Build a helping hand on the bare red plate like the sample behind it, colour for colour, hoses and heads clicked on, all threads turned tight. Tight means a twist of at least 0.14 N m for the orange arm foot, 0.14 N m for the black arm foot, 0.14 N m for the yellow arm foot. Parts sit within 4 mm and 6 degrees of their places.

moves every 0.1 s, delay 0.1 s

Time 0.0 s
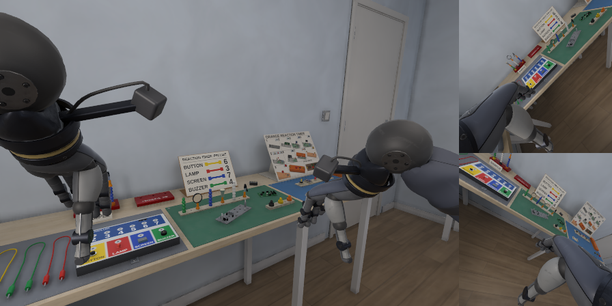C512 R546561351500600500467500594096t515488623i521606624m504606625r487607622l472604602e617558305 L455540322500600500533500406096t515512623i521394624m504394625r487393622l472396602e397517258 E481512

hold
R500498500 L500498500
R500494500e500494500 L500494500e500494500
R500489500e500488500 L500489499e500488500
R500484499e501483499 L500484499e499483500
R500479499e500480500 L500480500e500480500
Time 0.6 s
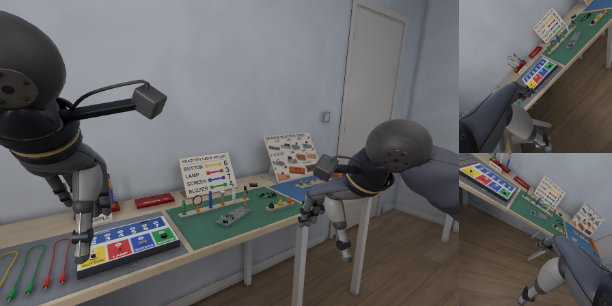C512 R546561351500600500467500594096t515488623i521606624m504606625r487607622l472604602e617558305 L455540322500600500533500406096t515512623i521394624m504394625r487393622l472396602e397518258 E481512

R500475500e498478502 L500475500e501478500
R500475500e498478502 L500474500e501478500
R500476500e499478501 L500476500e501478500
R500478500e500478500 L500479500e500479500
R500480500e500479500 L500480500e500479500
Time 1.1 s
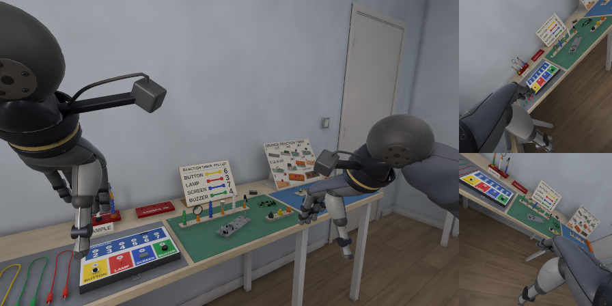C512 R546560351500600500467500594096t515488623i521606624m504606625r487607622l472604602e617558305 L455539322500600500533500406096t515512623i521394624m504394625r487393622l472396602e398518258 E481512

R500480500e500479500 L500480500e500479500
R500479500e500479500 L500479499e500479500
R500478500e500479500 L500479499e500479500
R500479499e500479500 L500479500e500479500
R500480499e500479500 L500479500e500479500
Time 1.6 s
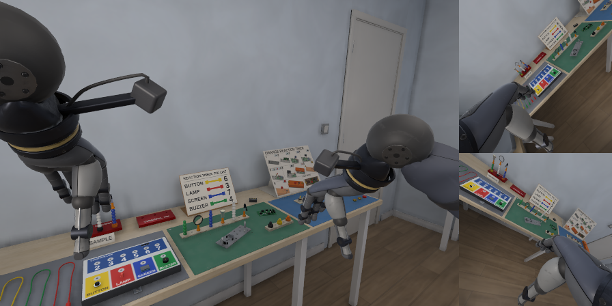C512 R546560351500600500467500594096t515488623i521606624m504606625r487607622l472604602e617558305 L455539322500600500533500406096t515512623i521394624m504394625r487393622l472396602e398518258 E481512

R500480500e500479499 L500480500e500480500
R500480500e500480500 L500481500e500481500
R500481500e500481500 L500481500e500481500
R499481500e500481500 L500481500e500481500
R500482500e500481500 L500481500e499481500
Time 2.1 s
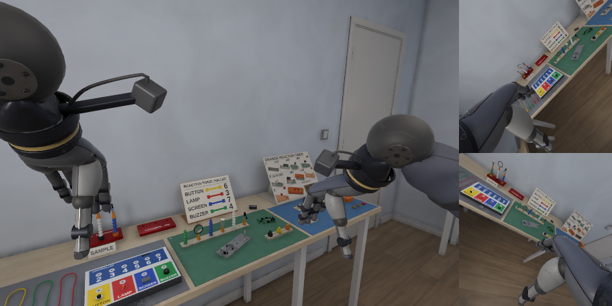C512 R546560351500600500467500594096t515488623i521606624m504606625r487607622l472604602e617558305 L455539322500600500533500406096t515512623i521394624m504394625r487393622l472396602e398517258 E481512

R500480500e500480500 L500480500e499480500
R500481500e501480499 L500481499e499480500
R500485500e502481498 L499485499e498482500
R500491500e502487498 L499491500e498487500
R500496500 L500496500
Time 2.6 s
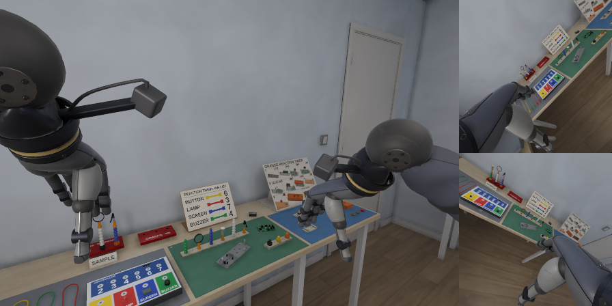C512 R546561351500600500467500594096t515488623i521606624m504606625r487607622l472604602e617558305 L454540322500600500533500406096t515512623i521394624m504394625r487393622l472396602e397518258 E481512

hold
R500499500
hold
hold
hold
B508500507
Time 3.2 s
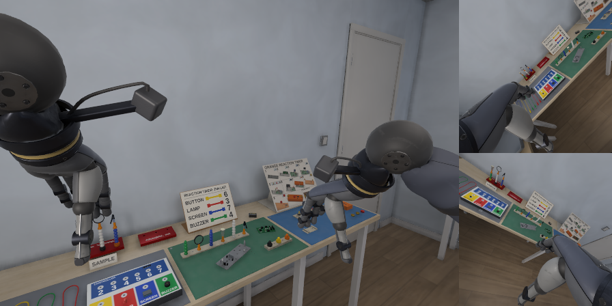C512 R546562351500600500467500594096t515488623i521606624m504606625r487607622l472604602e617558305 L455541322500600500533500406096t515512623i521394624m504394625r487393622l472396602e397517258 E481512

B523500519
B537501530
R494503507 B543501535
L495503506 B540501532
B528501523
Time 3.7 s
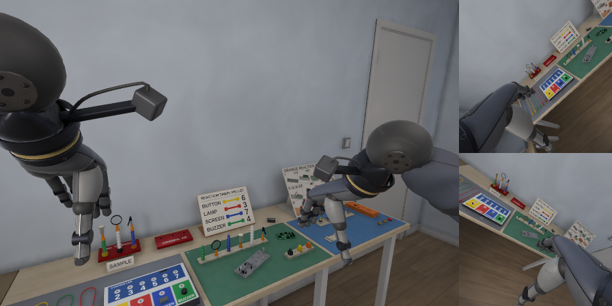C512 R546562351500600500467500594096t515488623i521606624m504606625r487607622l472604602e617558305 L455541322500600500533500406096t515512623i521394624m504394625r487393622l472396602e397517258 E481512

B512500510
R506496490 B506500500
B512500498
B523500499
B534500499
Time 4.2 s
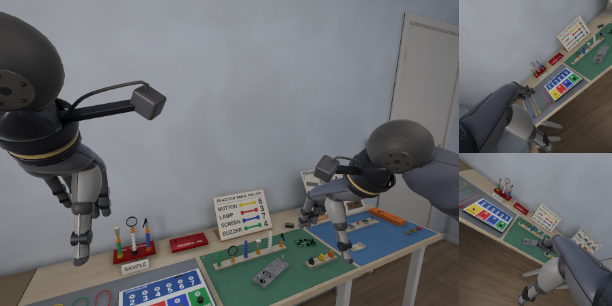C511 R546561351500600501467499594096t515488623i521606624m504606625r487607622l472604602e616558307 L454540322500600501533501406096t515512623i521394624m504394625r487393622l472396602e396517260 E481512

B543500500
B550500500
B556500500
B561500500
B564500500
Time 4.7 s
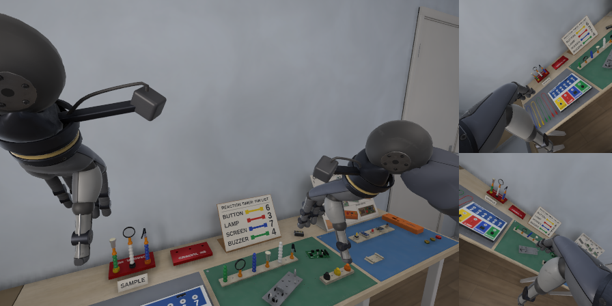C512 R546562351500600500467500594096t515488623i521606624m504606625r487607622l472604602e617558305 L454540322500600500533500406096t515512623i521394624m504394625r487393622l472396602e397517258 E481512

B566500500
L499501503 B567500500
B567500500
B564500500
B561500500
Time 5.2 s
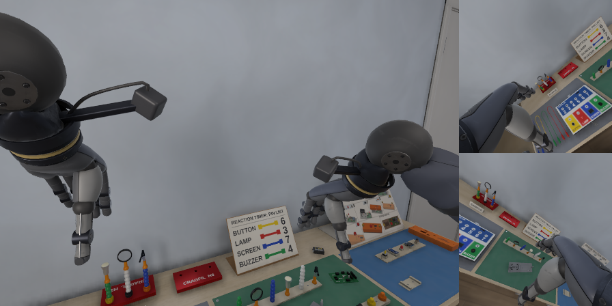C512 R546562351500600500467500594096t515488623i521606624m504606625r487607622l472604602e617558304 L455541322500600500533500406096t515512623i521394624m504394625r487393622l472396602e397517258 E481512

B556500500
B550500500
B542500500
B534500500
B525500500
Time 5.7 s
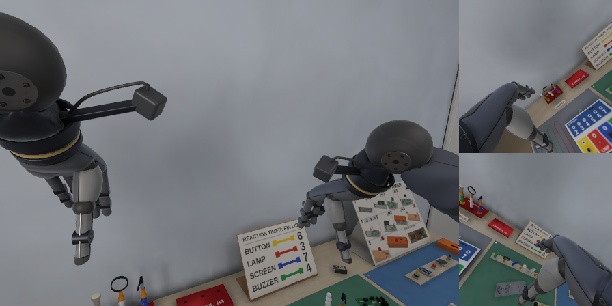C512 R546562351500600500467500594096t515488623i521606624m504606625r487607622l472604602e618558304 L455541322500600500533500406096t515512623i521394624m504394625r487393622l472396602e397517257 E481512

B515500500
B507500502
B510501511
B521501525
R497501503 B530501534
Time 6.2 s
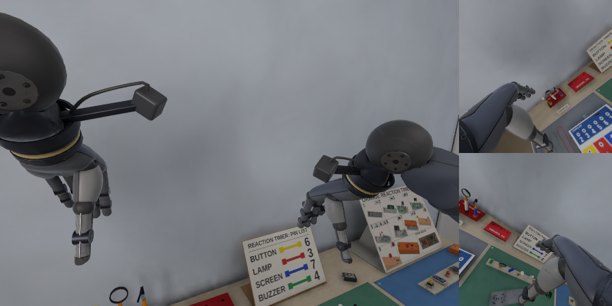C511 R546561351500600500467500594096t515488623i521606624m504606625r487607622l472604602e617558305 L454540323500600500533500406096t515512623i521394624m504394625r487393622l472396602e396517259 E481512

L494504508 B528501531
B516501518
L502498495
R507495488
hold
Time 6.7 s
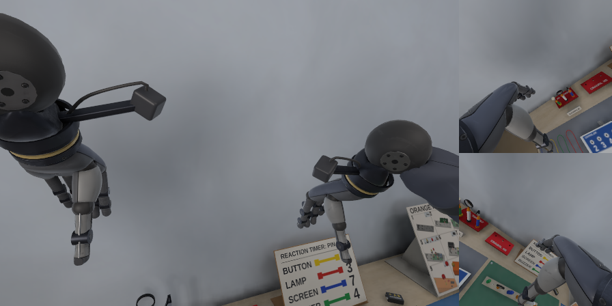C512 R546562350501600499467502594096t515488623i521606624m504606625r487607622l472604602e620557300 L455542321501600499533499406096t515512623i521394624m504394625r487393622l472396602e399517254 E481512

hold
hold
hold
hold
hold
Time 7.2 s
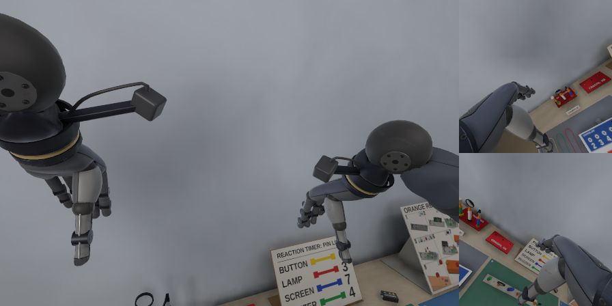C512 R546562351500600500467500594096t515488623i521606624m504606625r487607622l472604602e618558304 L454541322500600500533500406096t515512623i521394624m504394625r487393622l472396602e398517257 E481512

hold
L500500499 B500500500 E499501
E486514
E458541
E426572
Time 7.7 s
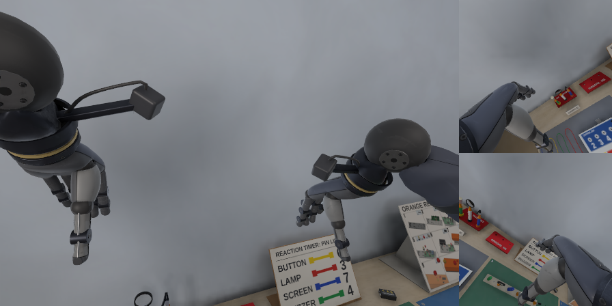C512 R544561352500600500466500594096t515488623i521606624m504606625r487607622l472604602e616557306 L453540322500600500535500406096t515512623i521394624m504394625r487393622l472396602e397517256 E481513

E404593
E402596
E420579
E451548
hold
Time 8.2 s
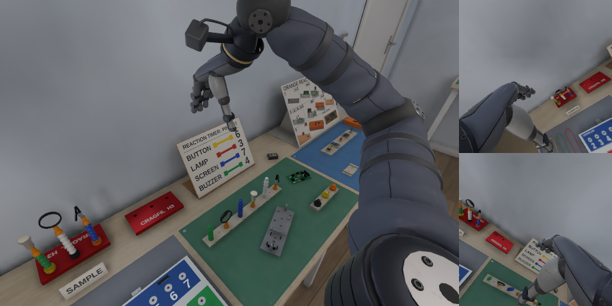C537 R487552360500600500428500570096t515488623i521606624m504606625r487607622l472604602e571548350 L418531293500600500572500430096t515512623i521394624m504394625r487393622l472396602e395508210 E455538

hold
hold
hold
hold
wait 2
Ri499500500m500490500r500497501
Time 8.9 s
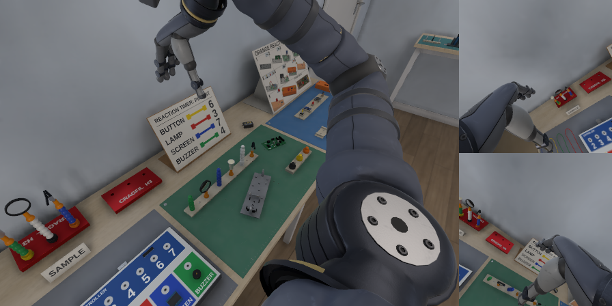C542 R477551359500600500423500564096t515488623i521606624m504606625r487607622l472604602e562547356 L413530287500600500577500436096t515512623i521394624m504394625r487393622l472396602e397506202 E450542

Ri497500500m500466493r500476499l501488505
Ri495500500m501445471r501442481l504457504
Ri495500500m502452457r502441455l507438480
Rm502474462r503463450l506451456
Rm501492480r502489468l503479457
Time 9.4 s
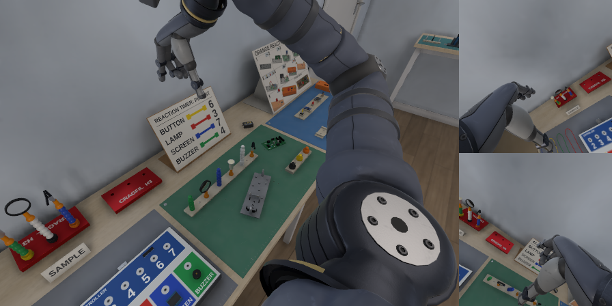C542 R477551359500600500423500564073t515488623i516605624m505547590r489543590l477548595e562547356 L413530287500600500577500436096t515512623i521394624m504394625r487393622l472396602e397506202 E450542

Rm500498493r501499489l500498479
Rm500500495l500500495
Rm500500496r500501496l500501496
hold
hold
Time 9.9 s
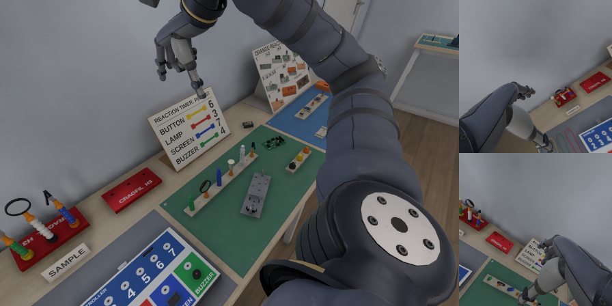C542 R477551359500600500423500564072t515488623i515605624m506544575r490540569l479538562e562547356 L413530287500600500577500436096t515512623i521394624m504394625r487393622l472396602e397506202 E450542

hold
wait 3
Lt509495502i500496498m500499500
Lt540471500i502488494m500489498r500496499l500499499
Lt558440485i504472483m500473493r498485494l497496497
Lt547416465i505465474m500466486r497477489l493488491
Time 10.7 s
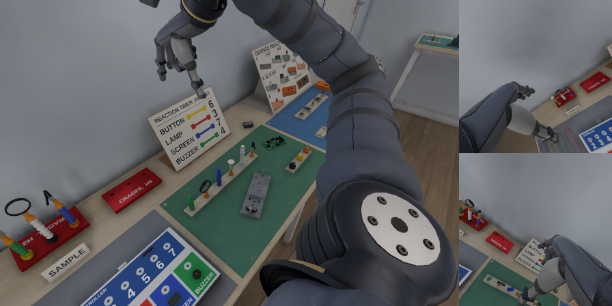C542 R477551359500600500423500564072t515488623i515605624m506543574r490540567l478539559e562547356 L413530287500600500577500436088t555485623i523384620m504381623r487387620l472396603e397506202 E450542

Lt505413453i504472476m500472485r496474484l489483485
Lt482441465i502487487m500484488l491484485
Li501495494m501490491r498490492l495491490
Li501497496m501493493r499491491
Lt494497499r499494493
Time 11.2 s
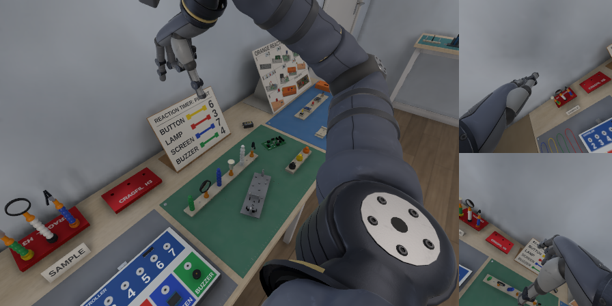C542 R477551359500600500423500564072t515488623i515605624m506543574r490540567l478539559e562547356 L413530287500600500577500436029t560399576i526360601m504350605r483360603l461378587e397506202 E450542

Ll499499499
hold
hold
Lt500499499l500499498
hold
hold
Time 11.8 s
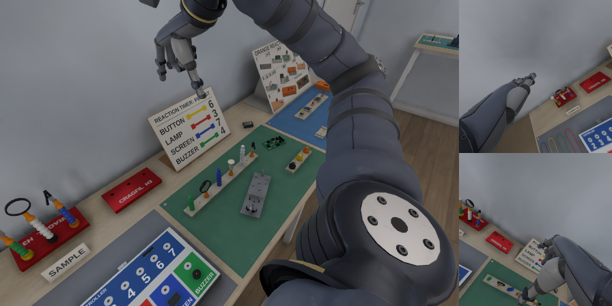C542 R477551359500600500423500564072t515488623i515605624m506543574r490540567l478539559e562547356 L413530287500600500577500436028t556396575i527360601m505347602r482355597l460377586e397506202 E450542

Ll500499499
Lt501500500
hold
Lt501501500l499499498
Lt499500500
hold
